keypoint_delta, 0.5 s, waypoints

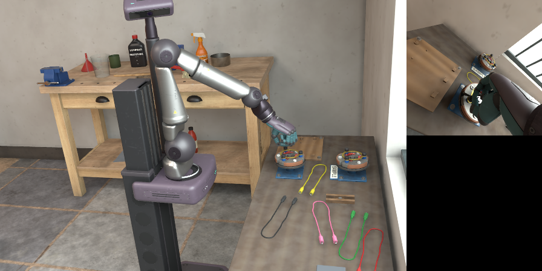R 236 748 1567, 0 100 -1, 96 0 -27, 0, tips 16 41 106, 20 50 107, 6 44 69, -10 40 61, -21 39 55. Base. Camera 829, -4 39 92, 99 10 0

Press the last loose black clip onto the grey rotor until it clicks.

R499513500495500502504500500t503511493i502490493m500501494r500501495l500501497 B500500500
